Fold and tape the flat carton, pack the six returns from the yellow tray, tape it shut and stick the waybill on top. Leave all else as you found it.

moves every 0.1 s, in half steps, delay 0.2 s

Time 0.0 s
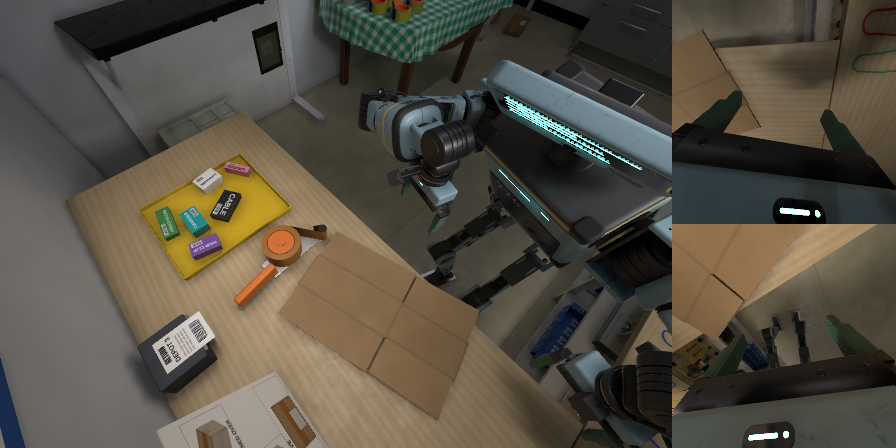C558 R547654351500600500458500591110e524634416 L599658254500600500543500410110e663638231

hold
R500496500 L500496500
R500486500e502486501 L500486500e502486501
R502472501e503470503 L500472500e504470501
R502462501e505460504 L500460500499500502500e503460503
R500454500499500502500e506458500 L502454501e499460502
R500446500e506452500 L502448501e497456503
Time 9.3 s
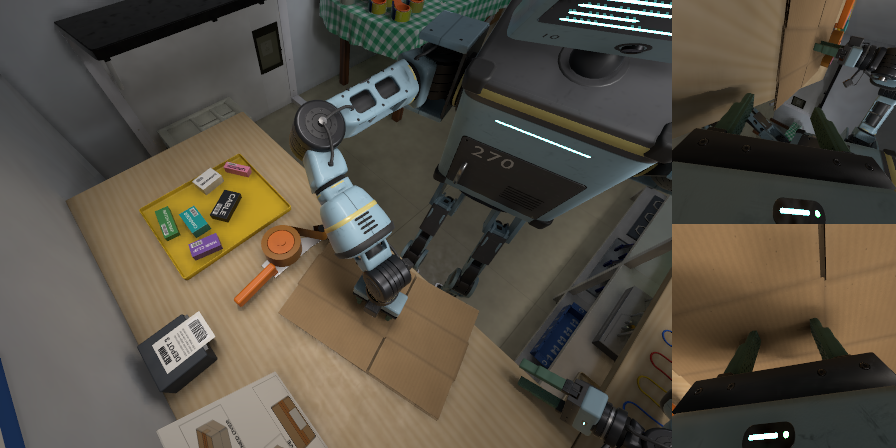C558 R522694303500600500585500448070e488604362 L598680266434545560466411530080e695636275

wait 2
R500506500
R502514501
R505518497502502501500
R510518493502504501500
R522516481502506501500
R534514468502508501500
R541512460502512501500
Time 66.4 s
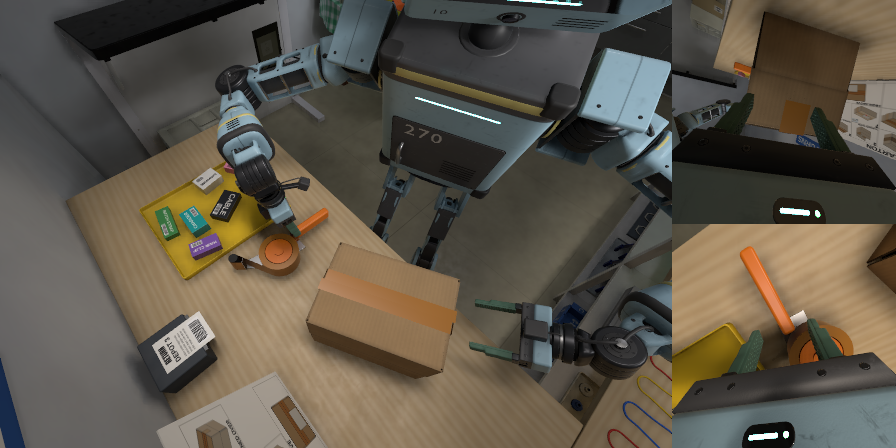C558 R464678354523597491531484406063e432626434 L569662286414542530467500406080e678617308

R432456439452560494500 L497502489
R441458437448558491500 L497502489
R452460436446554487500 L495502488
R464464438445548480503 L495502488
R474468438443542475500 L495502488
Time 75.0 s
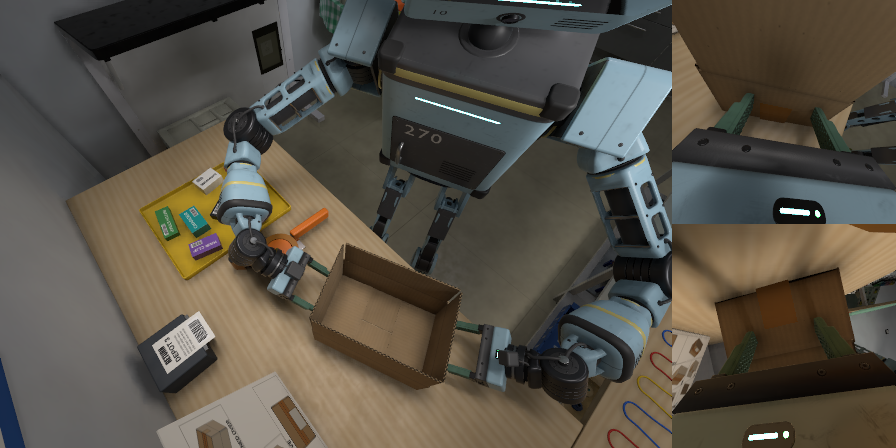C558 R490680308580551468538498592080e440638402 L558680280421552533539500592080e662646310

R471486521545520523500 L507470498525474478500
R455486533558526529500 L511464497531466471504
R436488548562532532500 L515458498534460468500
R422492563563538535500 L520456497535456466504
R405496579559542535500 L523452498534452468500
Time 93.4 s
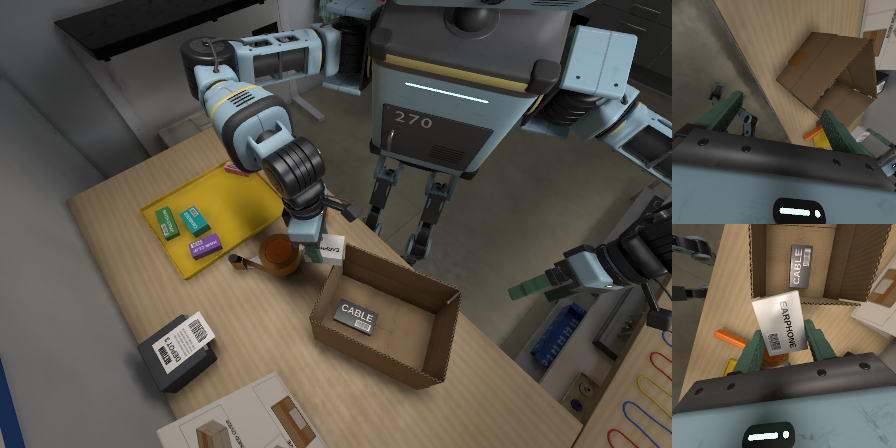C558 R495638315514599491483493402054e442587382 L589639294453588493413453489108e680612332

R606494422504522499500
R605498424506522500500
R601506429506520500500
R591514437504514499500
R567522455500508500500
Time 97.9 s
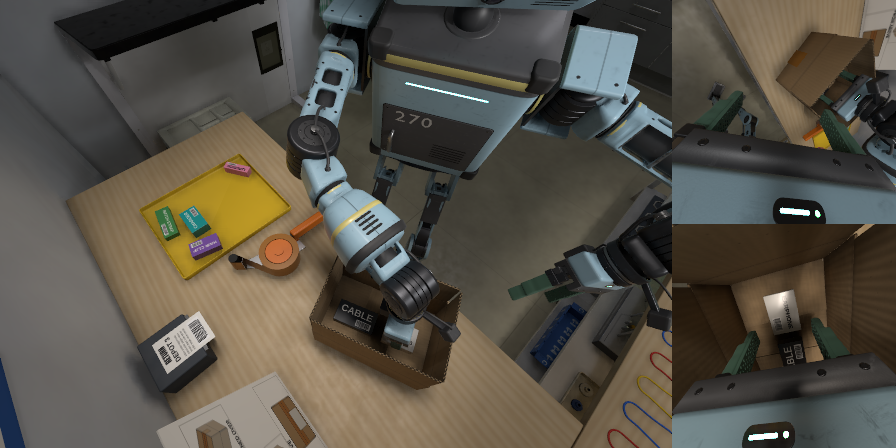C558 R534666287513599494461499408073e485600354 L589639294453588493413453489108e680612332

R419412537500504500500
R396442549501508498495
R382468558502512499500
R379484559502514501500
R377498560502512501500
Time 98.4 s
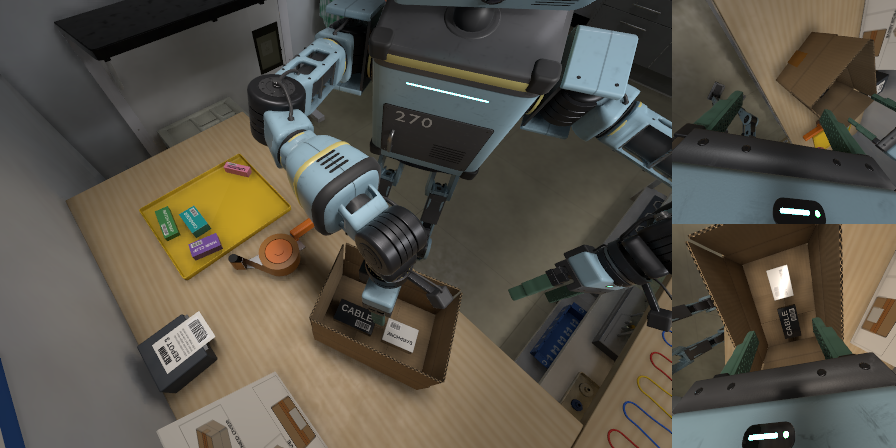C558 R512640298513599493455500410071e462588365 L589639294453588493413453489108e680612332

R375504560502512501500
R377510560502512501500
R379514561502510501500e428504584
R379518561502510501503
R381518560500510500500
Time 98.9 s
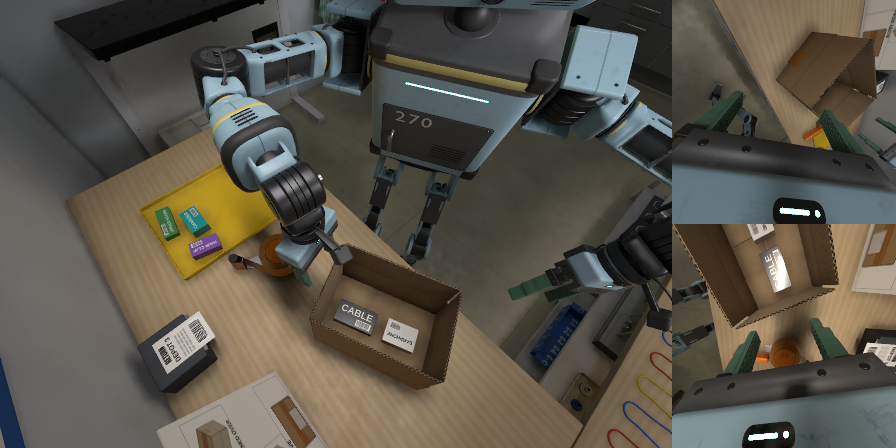C558 R482641312512599493446500416071e438589387 L589639294453588493413453489108e680612332

R379524559502512501500
R379526559502510501495
R382526558500510500500
R382528558500510500500
R382530558500510500500e480514569
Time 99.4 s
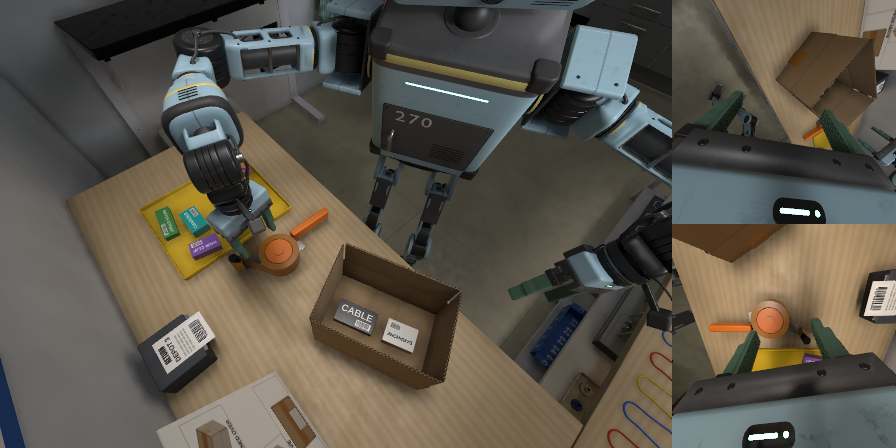C558 R446648330511599491438500422069e425594410 L589639294453588493413453489108e680612332

R382534558501510502500e486512565
R384534556499510502500e490512557
R384536558500512500503
R384540558502512501500
R384544556499512502495
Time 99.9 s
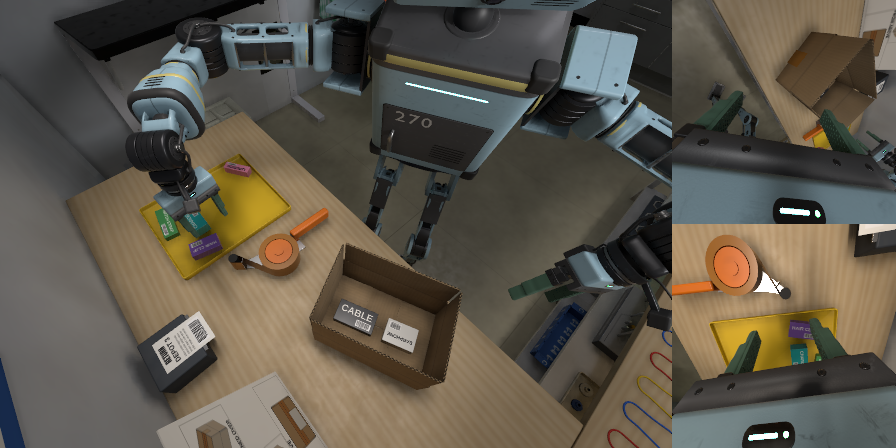C558 R414657346510599490430500428072e421598427 L589639294453588493413453489108e680612332

R387546555499512502500
R388550555500514500495
R394554551500516500500
R401560549499516502500
R426558535499516502500
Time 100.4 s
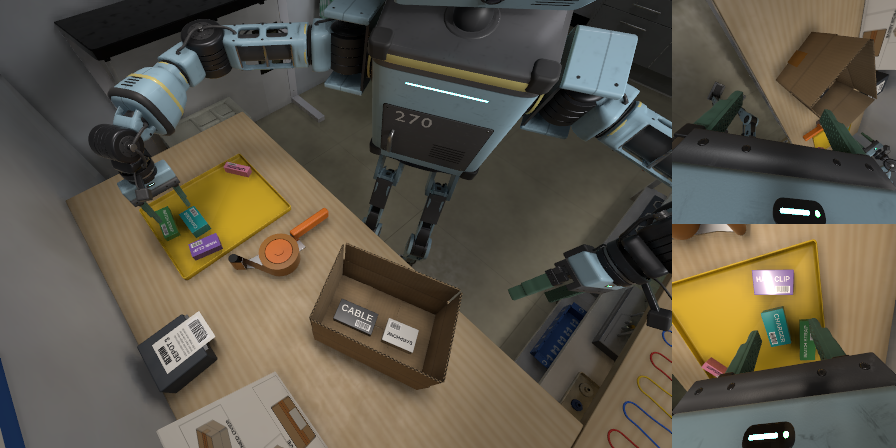C558 R386668360510599489423501437067e421604430 L589639294453588493413453489108e680612332

R452550522499516502500
R476532510499512502503
R491512502
R499502498500500500496
R501500498
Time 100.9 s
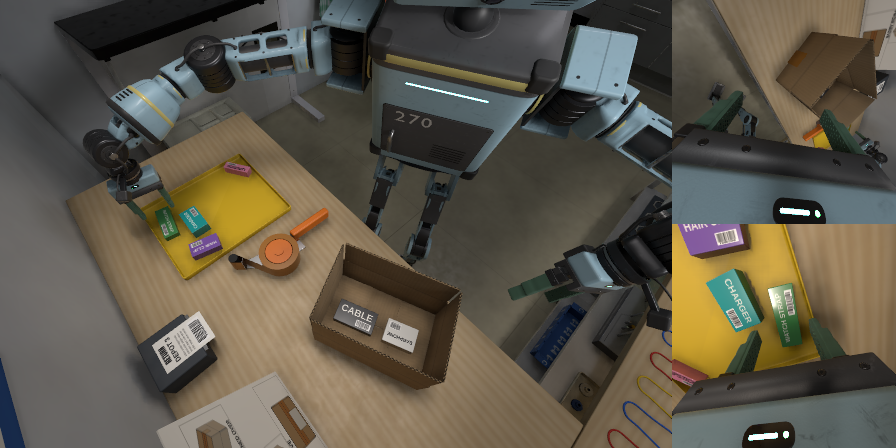C558 R371681367507599488415500447070e422609425 L589639294453588493413453489108e680612332

hold
hold
R500502500500500500486
R501508498
R501516496500500500485
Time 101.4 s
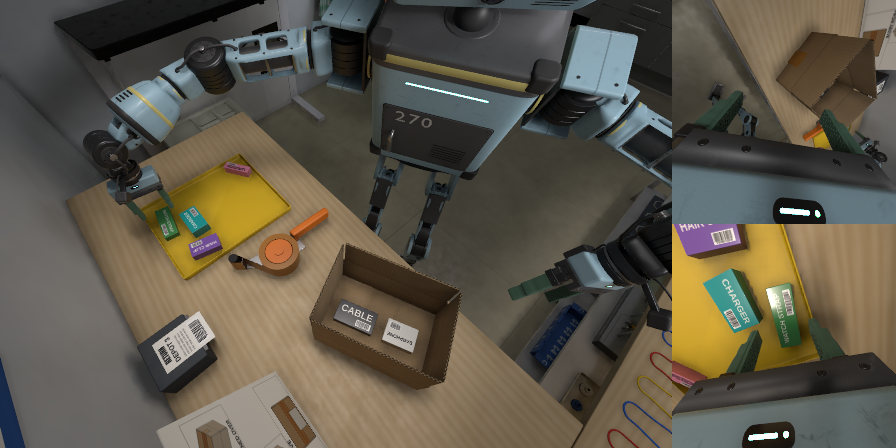C558 R371681367508599488415500447053e422609425 L589639294453588493413453489108e680612332

R501520496
R501520496500500500486
R501520496
R501520498500500500488
R501518498
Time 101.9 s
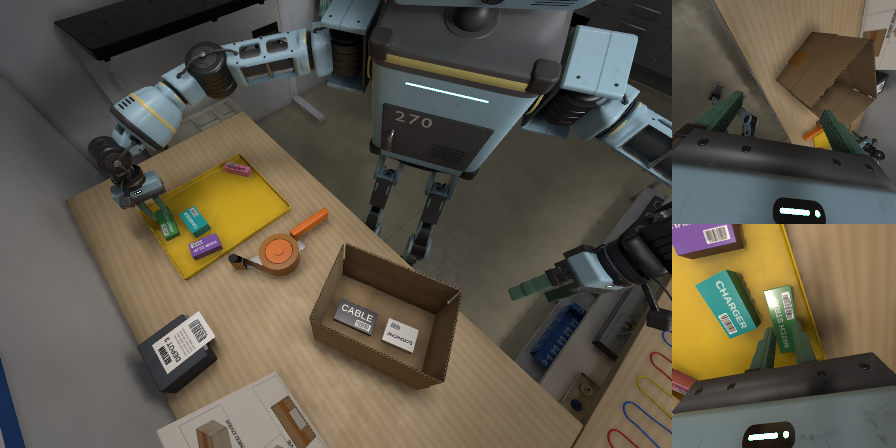C558 R371686366508599488415500447024e422611423 L589639294453588493413453489108e680612332

R499516496500500500488
R499516496
R501516498
R501510498
hold
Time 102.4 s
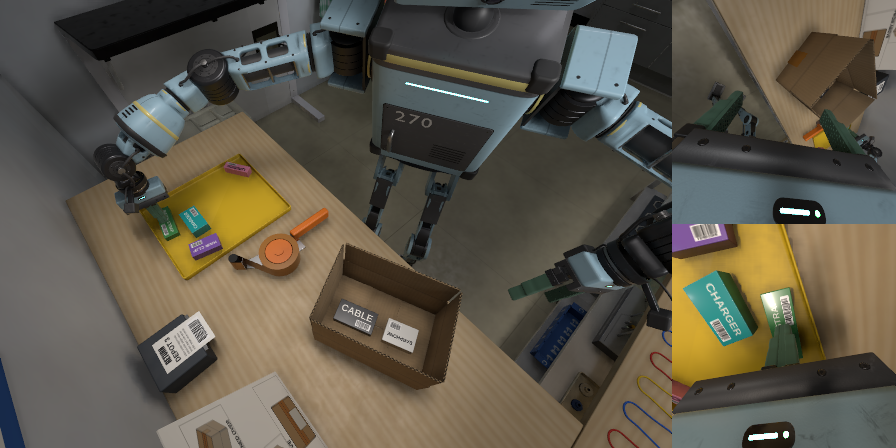C558 R371690365508599488415500447000e423614420 L589639294453588493413453489108e680612332

hold
hold
R499504502
R500508500
R500510500
R500510500
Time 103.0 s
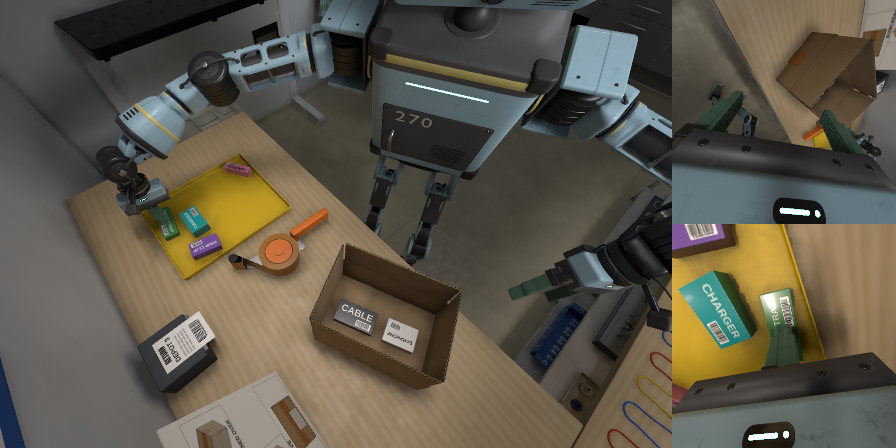C558 R371692365508599488415500447000e423615419 L589639294453588493413453489108e680612332

R500500500
hold
hold
hold
hold
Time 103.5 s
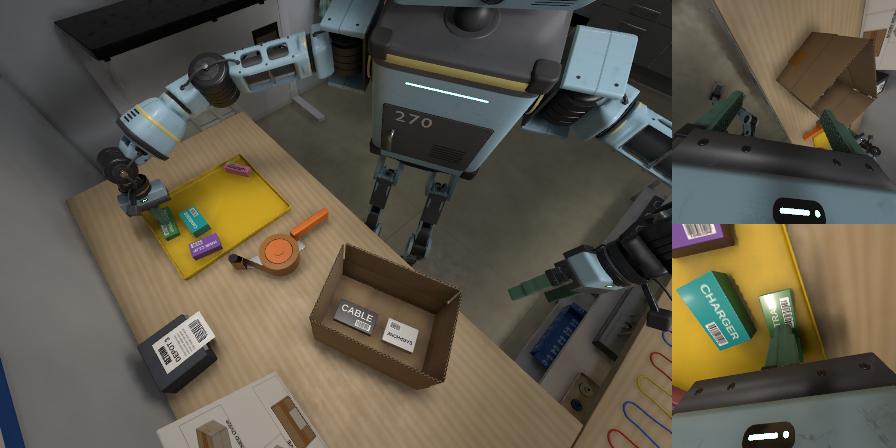C558 R371692365508599488415500447000e423615419 L589639294453588493413453489108e680612332

hold
R500502500
hold
R502502507
R507502512
R508502515
R507500512
R502488507
R499474502500500500535
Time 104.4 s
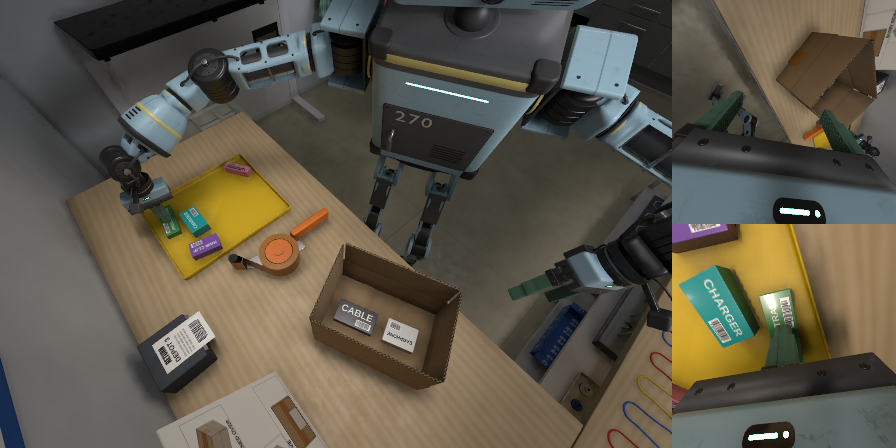C558 R373692367508599488415500447000e422614424 L589639294453588493413453489108e680612332

R497464503
R495462509500500500540
R495464509500500500540
R493468509500502500533
R496480505
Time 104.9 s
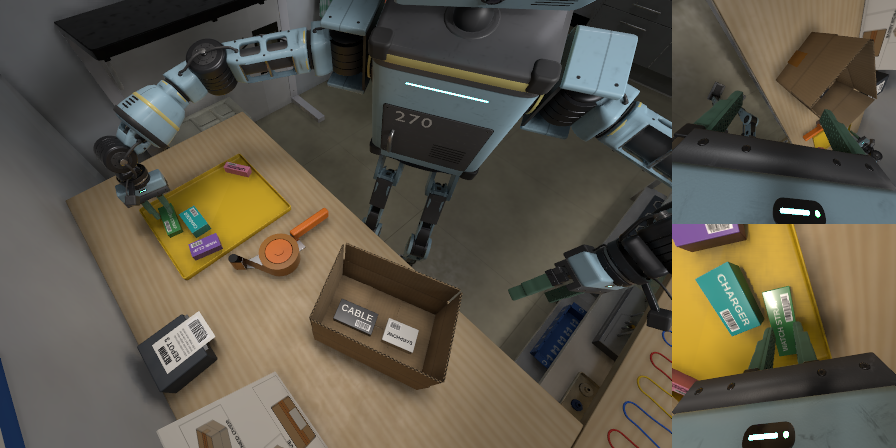C558 R372684369507599488415500447041e421610428 L589639294453588493413453489108e680612332

R498494501500500500500
R500500500
hold
R500502500
R500518500
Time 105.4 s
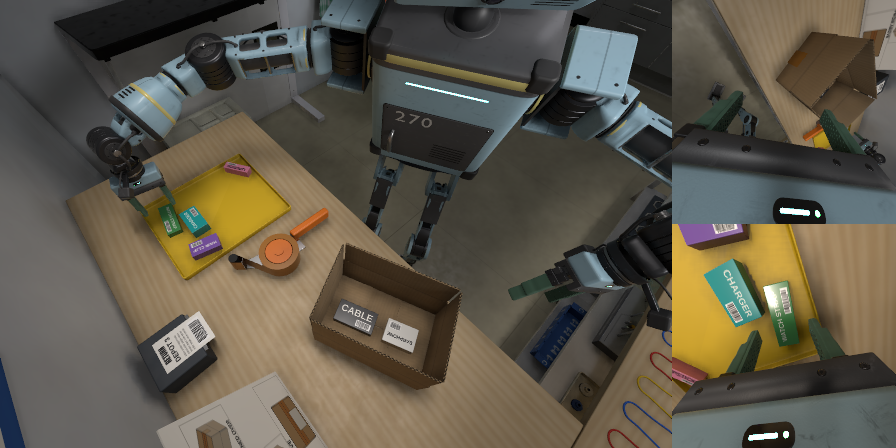C558 R371681370507599488415500447066e421609429 L589639294453588493413453489108e680612332

R500538500
R500554500
R500558500
R500550500
R500536500
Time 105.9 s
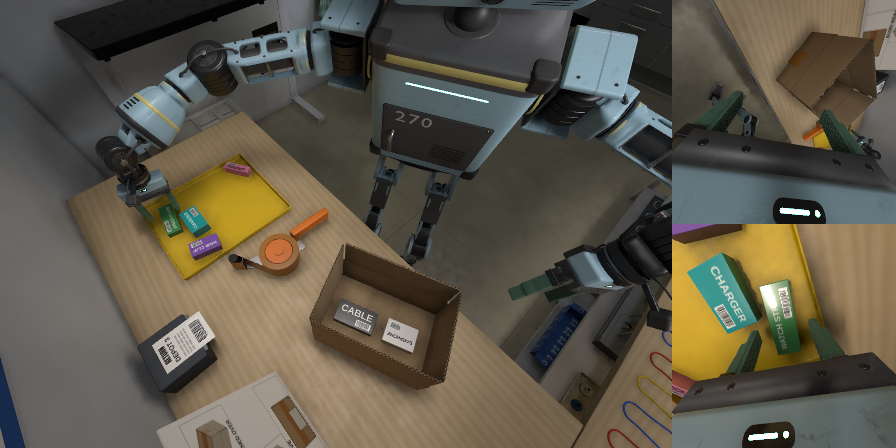C558 R371691370508599488415500447066e422613426 L589639294453588493413453489108e680612332

R500518500
R500506500
hold
R502500501502502501468
R500500500
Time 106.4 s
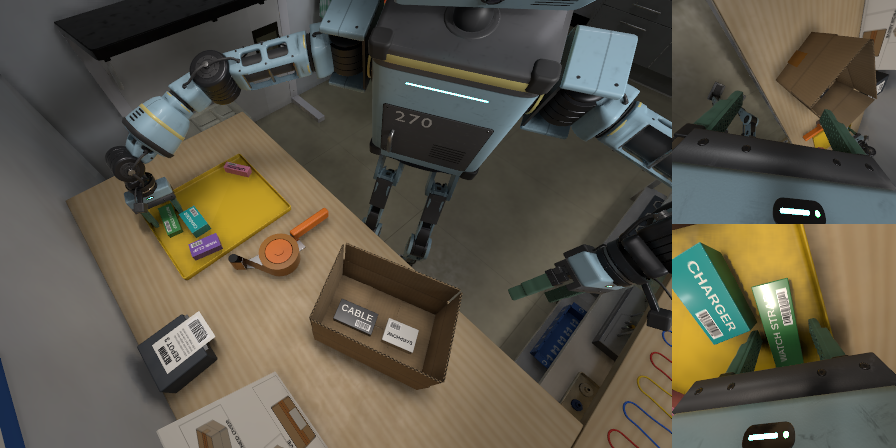C558 R371696370507599488415500447066e423616424 L589639294453588493413453489108e680612332

R500500500500500500500
hold
hold
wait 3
R505476495
R518450487
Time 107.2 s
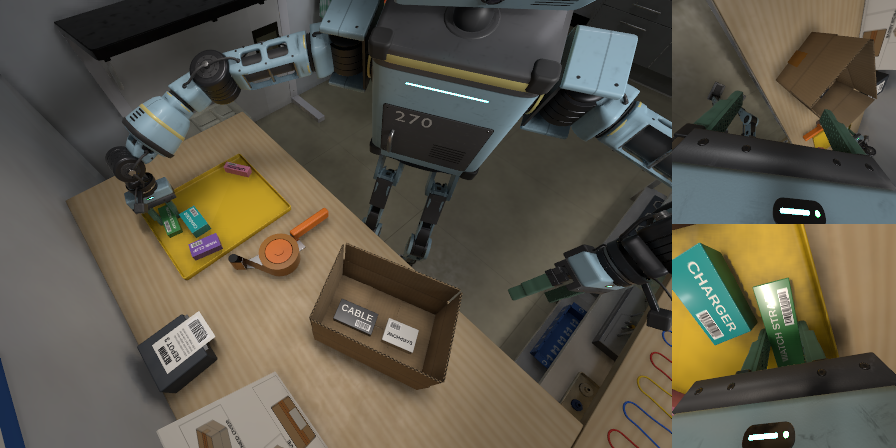C558 R372696370507599489415500447039e423616424 L589639294453588493413453489108e680612332

R543428473499496496500
R567418461501490490500
R587416450502486486500
R598424447502484486500
R604432442502484486500e500474485
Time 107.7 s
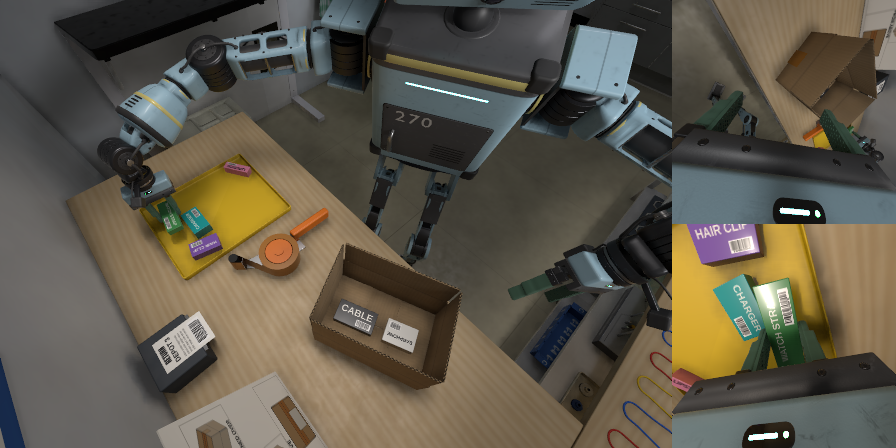C558 R385678362513599489418505442039e421608429 L589639294453588493413453489108e680612332

R606438443502486486500
R611444440501486488500
R613448441501486490500
R615450441500486492500
R612454443498488493500
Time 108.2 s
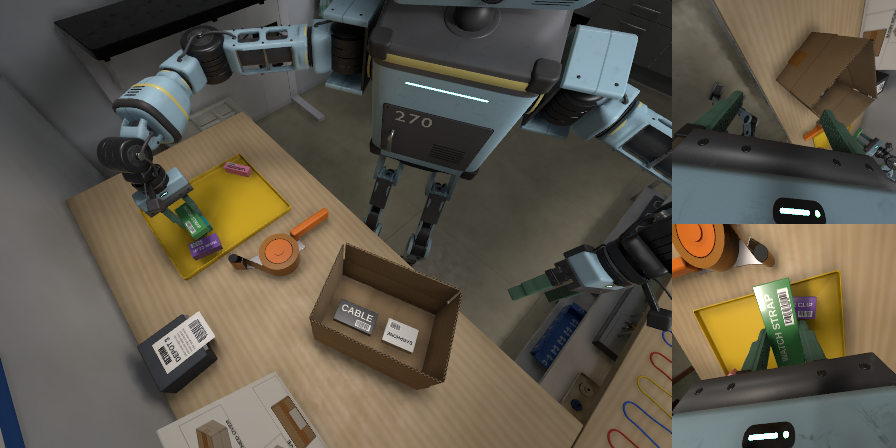C558 R412663348524597493427513433039e421602424 L589639294453588493413453489108e680612332

R615460441498488493500e510482449
R615462441500488494500
R617464440499488496500
R617466440497488497500
R615470441497488497500
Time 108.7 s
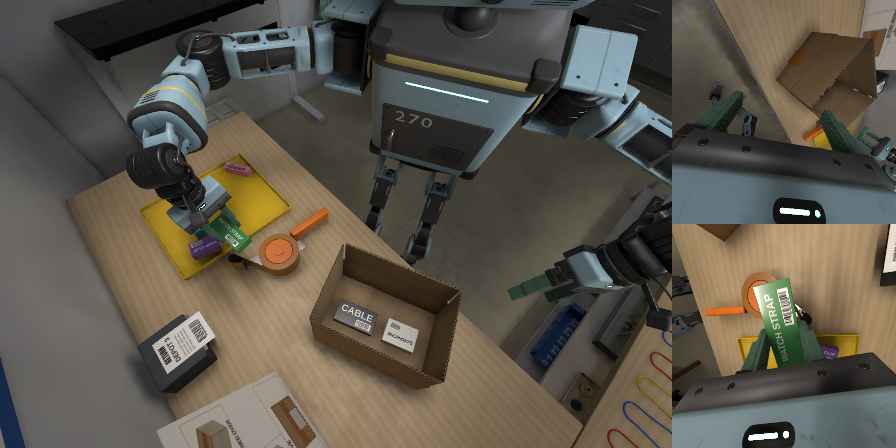C558 R443651332530595496436516425039e425598409 L589639294453588493413453489108e680612332

R616472442496488499500
R616476442498488501500e543480423
R616478442498488501500e549480423
R616480442495488503500e559482419
R616482442494488507500
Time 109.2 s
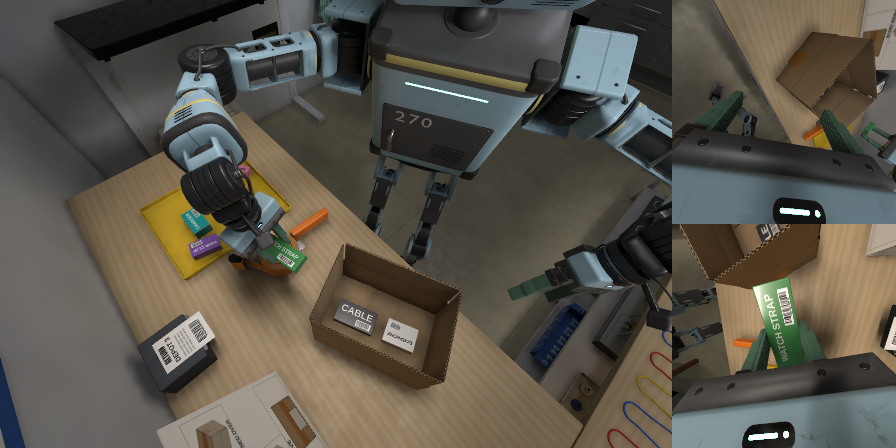C558 R475643316530595497446515417039e436594388 L589639294453588493413453489108e680612332

R616484442495488509500
R616492444495488511500
R616494444494488515500
R616498444495488517500
R611504446496490515500
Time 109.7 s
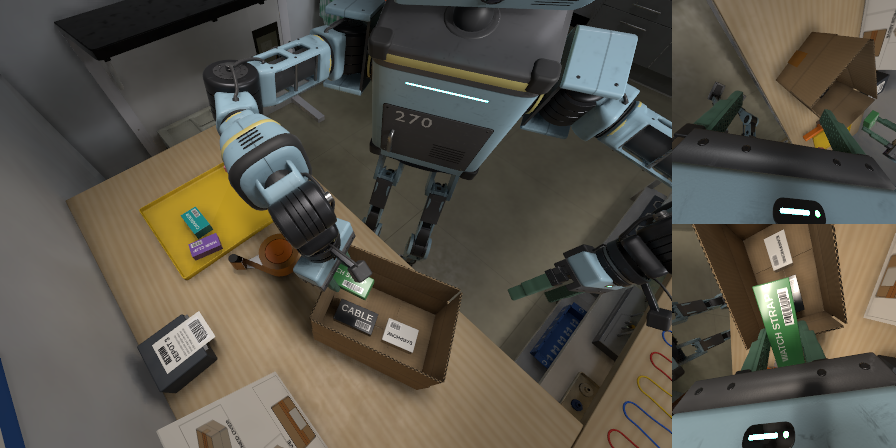C558 R507640300523597496455507411039e459590367 L589639294453588493413453489108e680612332

R604508451494494513500
R579514464496498507500
R552516477
R524512490
hold
